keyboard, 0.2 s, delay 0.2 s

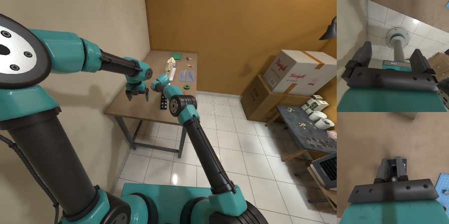R -48 643 853, -5 86 51, 99 -1 11, 19. L -175 443 511, 0 100 0, 100 0 -5, 94. Camera 699, 0 74 67, 100 0 0

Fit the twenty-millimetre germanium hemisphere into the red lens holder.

R> x3
